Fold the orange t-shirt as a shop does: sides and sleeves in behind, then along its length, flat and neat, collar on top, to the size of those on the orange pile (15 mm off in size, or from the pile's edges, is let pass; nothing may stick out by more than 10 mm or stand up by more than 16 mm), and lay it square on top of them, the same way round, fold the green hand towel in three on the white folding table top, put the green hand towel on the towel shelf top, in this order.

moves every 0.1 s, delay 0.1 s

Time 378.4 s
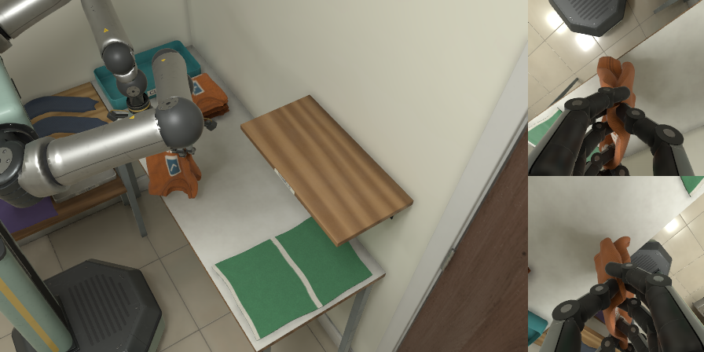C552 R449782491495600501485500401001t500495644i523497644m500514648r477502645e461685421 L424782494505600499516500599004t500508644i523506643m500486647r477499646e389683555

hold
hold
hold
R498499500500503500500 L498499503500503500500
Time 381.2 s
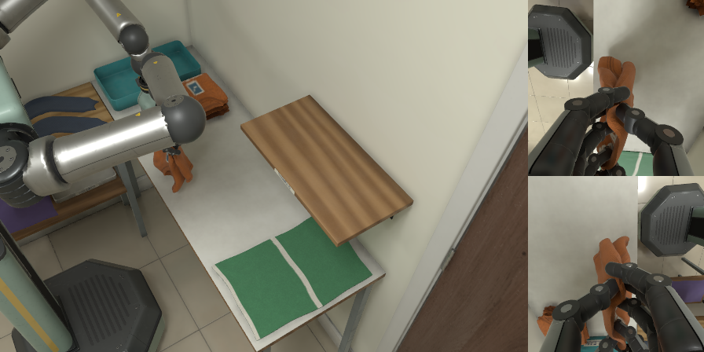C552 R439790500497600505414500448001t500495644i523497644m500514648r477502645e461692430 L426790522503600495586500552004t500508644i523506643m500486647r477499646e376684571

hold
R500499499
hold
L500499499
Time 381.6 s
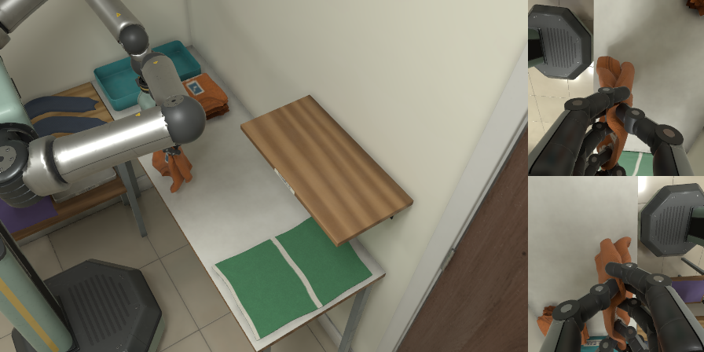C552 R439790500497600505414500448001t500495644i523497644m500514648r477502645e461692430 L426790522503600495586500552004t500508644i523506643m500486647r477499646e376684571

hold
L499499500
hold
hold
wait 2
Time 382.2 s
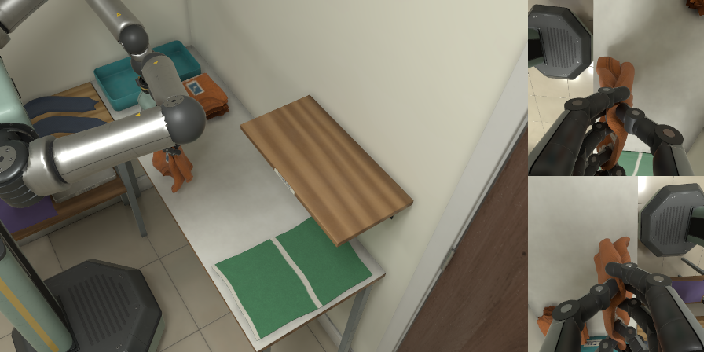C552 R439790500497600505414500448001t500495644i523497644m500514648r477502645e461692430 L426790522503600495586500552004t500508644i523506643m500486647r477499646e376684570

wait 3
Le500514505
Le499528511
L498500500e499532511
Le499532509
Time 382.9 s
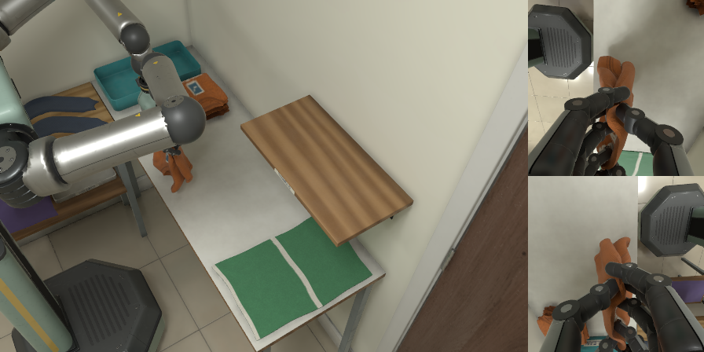C552 R439790500497600505414500448001t500495644i523497644m500514648r477502645e461692430 L426790521503600495586500552004t500508644i523506643m500486647r477499646e376689573

Le500534506
Le500532504
L498500500e499530503
Le500521502
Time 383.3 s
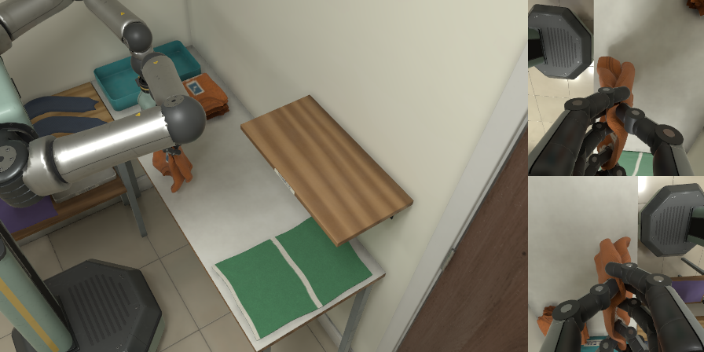C552 R439790500497600505414500448001t500495644i523497644m500514648r477502645e461692430 L426790522503600495586500552004t500508644i523506643m500486647r477499646e375703576

Re502509500
Re503518500
R499503498e502516500 L498502499
R499504498500500499500e501507501 L498503498501500500500e502496499
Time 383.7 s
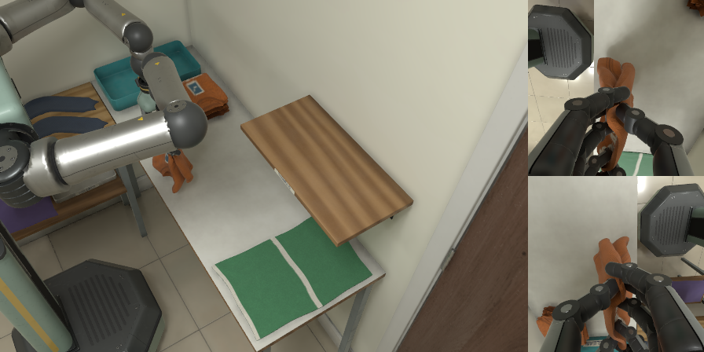C552 R439790500497600505414500448001t500495644i523497644m500514648r477502645e462695430 L426790522503600495586500552004t500508644i523506643m500486647r477499646e375709577

R497508497501500498500e500502501 L497508498501500499500e501496500
R496508498e499499503 L497509498501500498500e500497498
R497509498501500498500e499498503 L496509499e500498499
R497510498e499497503 L497510499501500498500e500498498
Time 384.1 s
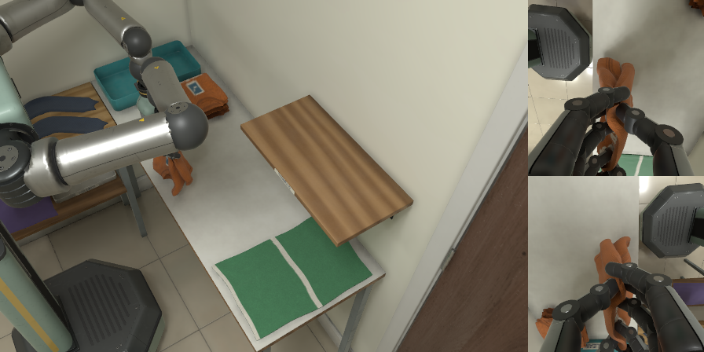C552 R438794499499600505414502448001t500495644i523497644m500514648r477502645e462697430 L425794521505600496586498551004t500508644i523506643m500486647r477499646e375707577

R498510498501501498500e499500503 L498510499501500498500e501500499
R499508499502501498500 L498508499502500498500
R500507499503500496500 L499507499503500496500
R501507499503500494500 L500507500504499494500
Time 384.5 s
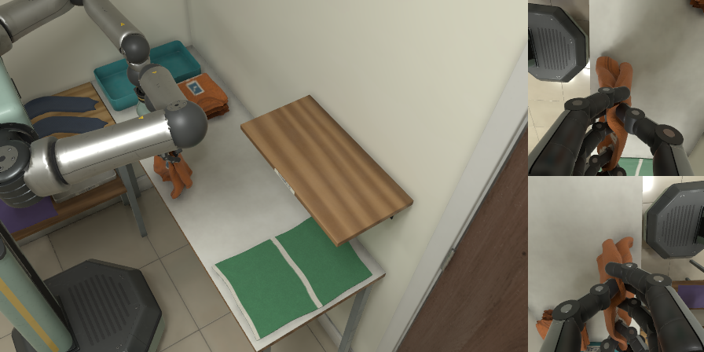C552 R438798499502600508414506449001t500495644i523497644m500514648r477502645e462696431 L425798521508600499586494551004t500508644i523506643m500486647r477499646e375707576

R502506501504500493500 L502506502504499493500
R504505503505500492500 L504506503505500492500
R506504503506500491500 L506505504505500491500
R507505504506501491500 L507505505506500491500
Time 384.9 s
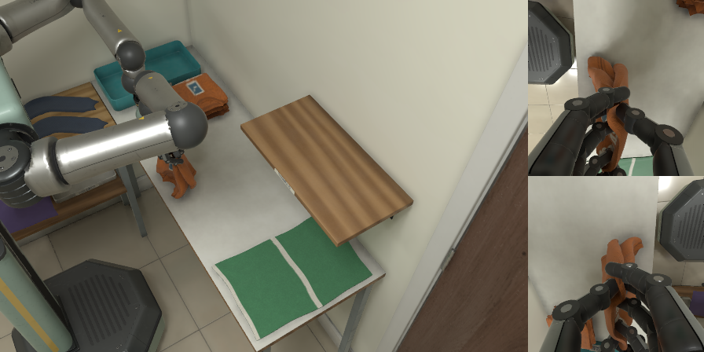C552 R440801500513598514416518449001t500495644i523497644m500514648r477502645e462698432 L427801522519598505584481551004t500508644i523506643m500486647r477499646e375709576

R507505504506501491500 L507504505506499491500
R507504504505500491500 L507504504506499491500
R507503504505500492500 L506504505506500491500
R506504504506500491500e500510503 L505504504506500491500
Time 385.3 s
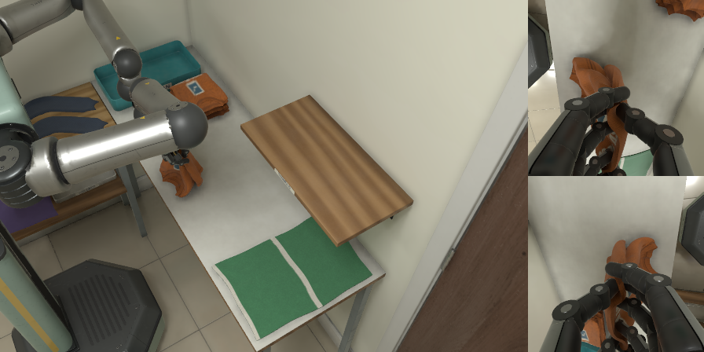C552 R444803503526594521419533452001t500495644i523497644m500514648r477502645e462700434 L431803524532594513580466549004t500508644i523506643m500486647r477499646e376710575

R506504503506500491500e500510504 L505504504505499491500
R506503502506501491500e500510505 L506504504505500491500
R506503503506501491500e499508506 L506503504506500491500
R505504503506500491500 L505503504506499491500
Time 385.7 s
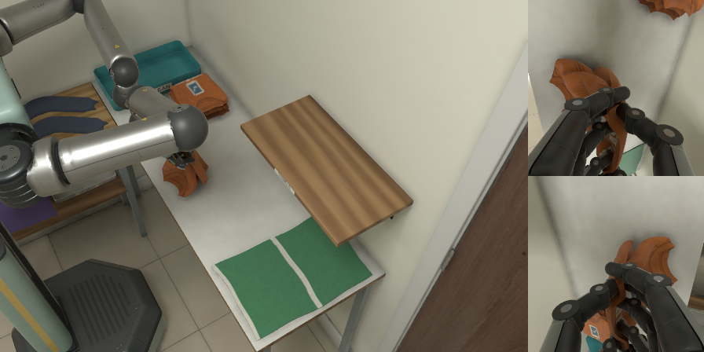C552 R447805504538588529424548456001t500495644i523497644m500514648r477502645e461703435 L434805526544588520575452546004t500508644i523506643m500487647r477499646e377712575

R505503503506500491500 L505503504506499491500
R505503503505500491500 L505504503506500491500
R505503503505500491500 L504503503506500492500
R505503502505501491500 L504503503505500492500
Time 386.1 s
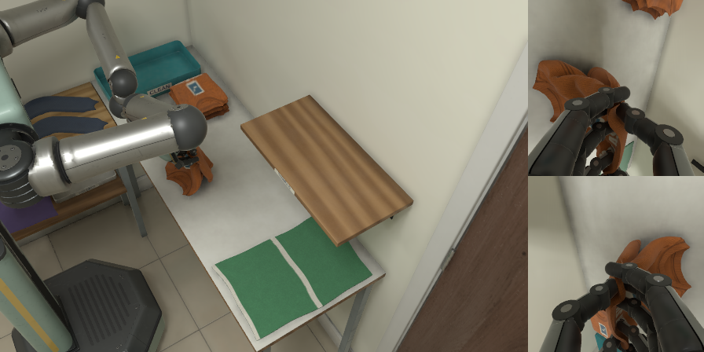C552 R450807506549579536431561460001t500495644i523497644m500513648r477502645e460706439 L437807528555579527567439542004t500508644i523506643m500487647r477499646e379715572

R504502502505501492500 L504503503505499492500
R504502502505500492500 L503503503505499492500
R504502502505500492500 L503502502505500492500
R503503501505501493500 L503502502505500492500e501512498
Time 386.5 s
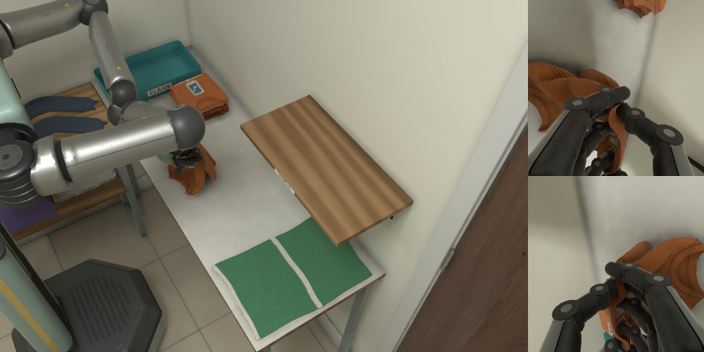C552 R452808508558571540438570465001t500495644i523497644m500513648r477502645e459710443 L439808529563571532560430539004t500508644i523506643m500487647r477499646e382719570

R503502501505501493500 L502502502504500493500t500490495
R503501502504500493500e498514503 L502502502504499494500
R502501501504500494500e499516498 L502502502504499494500
R502502500504500495500e500518496 L502501501504500494500e497509499
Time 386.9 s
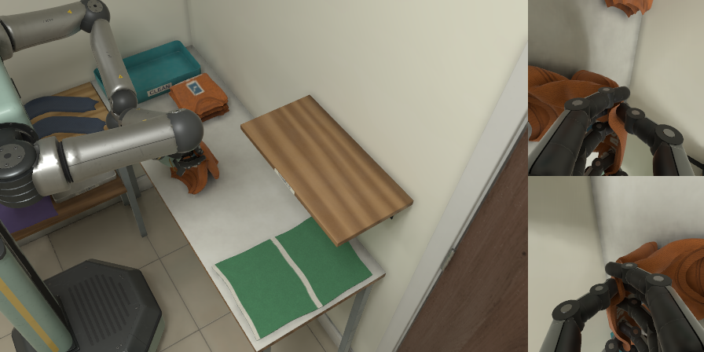C552 R454809509566561545447579470001t500495644i523497644m500513648r477502645e457716445 L441809531570561537551421534004t500508644i523506643m500487647r477499646e382724568

R502501500503500495500 L501501501504500495500
R501500501503500495500e499515496 L500501501503499495500e498509501
R500500501503500496500 L499500501502500496500
L499499500
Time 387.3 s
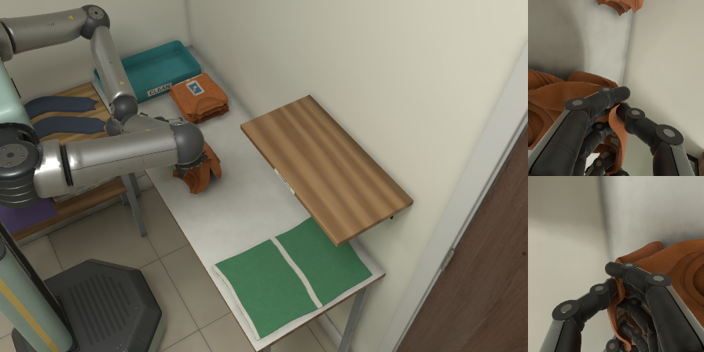C552 R456810510570554547453584474001t500495644i523497644m500513648r477502645e457724443 L443810532575554540545416530004t500508644i523506643m500487647r477499646e381730568

hold
hold
hold
hold
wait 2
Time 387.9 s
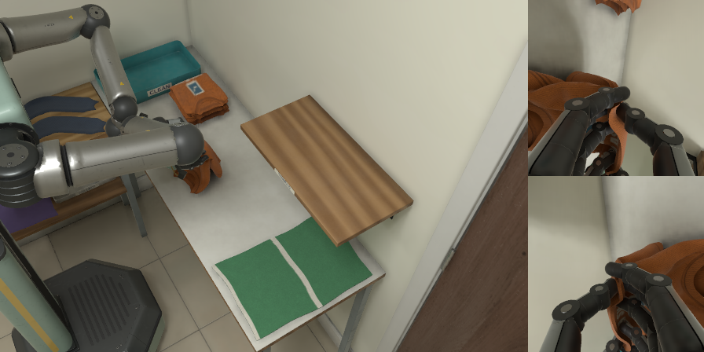C552 R456810510570553548453585475001t500495644i523497644m500513648r477502645e457724443 L443810532575553540544415529004t500508644i523506643m500487647r477499646e381729568

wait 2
R498498498 L498498499
R497494498498501503500 L497495498498499503500e494504507
R495490497496501505500 L496491497497500506500e487506512
R494488497496500506500 L494489496496500507500
R494488496496500507500e505479496 L493488496495500507500
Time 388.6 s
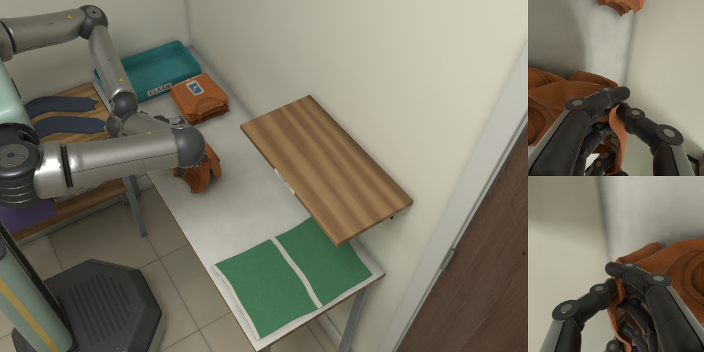C552 R455808509568557546450582472001t500495644i523497644m500513648r477502645e458724441 L442808531573557538548418531004t500508644i523506643m500487647r477499646e378732570

R493487495495500508500e505476495 L493487496495500508500e495500506
R493487495495499509500e504473495 L494486495495500508500e506476502
R492488495494500509500e503470497 L492487495495500508500e513462501
R491488494494500509500e500468500 L492487495495500509500e509462502
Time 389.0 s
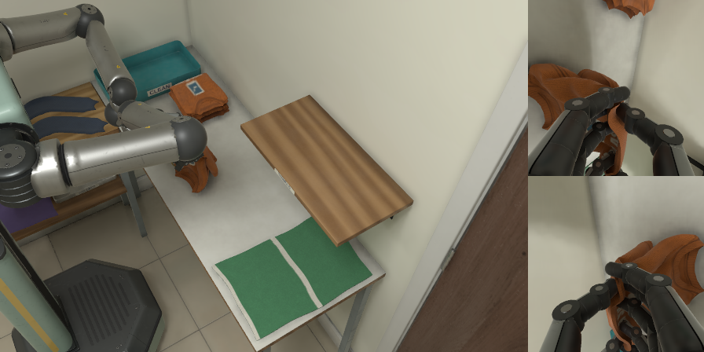C552 R453804508561568542441574467001t500495644i523497644m500513648r477503646e460715440 L440804530565568533557427537004t500508644i523506643m500487647r477499646e376729572

R490489494494500510500e500470496 L491489493494500510500e504468503
R490490494494500510500e502477491 L491489493493500510500e501469504
R489490493494500511500 L489490492493500511500e499474504
R488491492493499511500 L488491492493500511500e495487507
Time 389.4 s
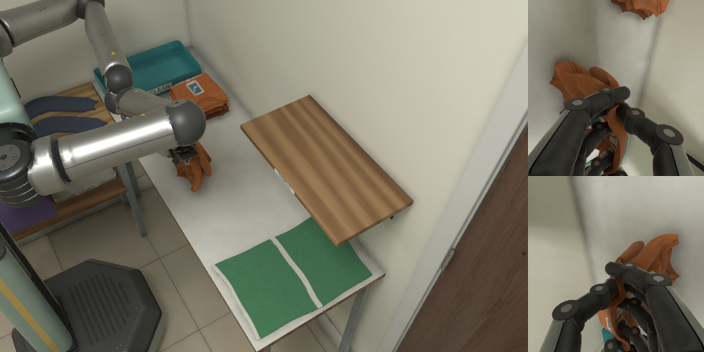C552 R449799506550579536431561461001t500495644i523497644m500513648r477502646e460702439 L436799528555579527567439542004t500508644i523506643m500487647r477499646e379714573

R487491492493499511500 L487490491493501511500e492494508
R486492491493500511500e501485492 L486491491493501511500e494495506
R484492491493500512500e499481494 L485492491493500512500
R483493490493500512500e499485494 L484494490492500512500
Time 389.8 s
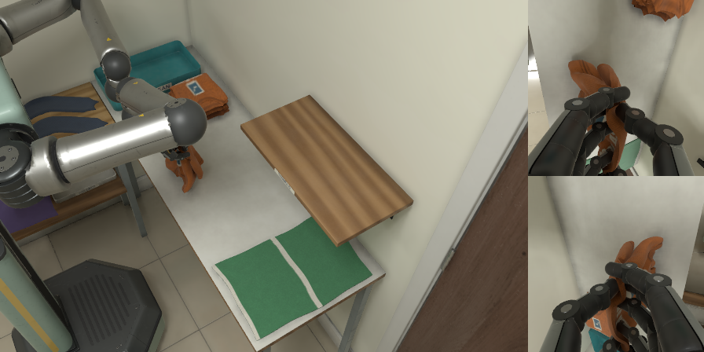C552 R444797503538588529424547455001t500495644i523497644m500514648r477502646e461697435 L431796524543588520575453546004t500508644i523506643m500486647r477499646e377709575

R484495490493500511500 L484495490492500511500t500491496
R483497489493500511500 L483497489493500511500
R481499488493500511500 L482499488494501510500
R479501486494499510500 L480500486494501510500
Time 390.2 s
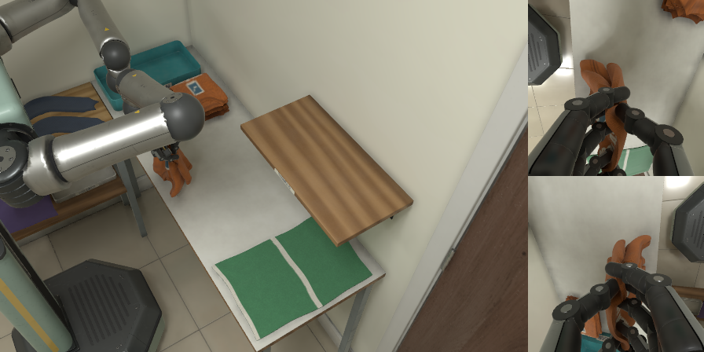C552 R436794498520596518417526451001t500495643i523497644m500514648r477502646e461693432 L423794520525596509582474551004t500508643i523506643m500486647r477499646e375708576

R478501486494499510500 L478501486494500510500
R479502486494500509500 L478501486494500509500
R481503488495500509500 L481502488494500509500
R484504491496500507500 L484505491495500507500
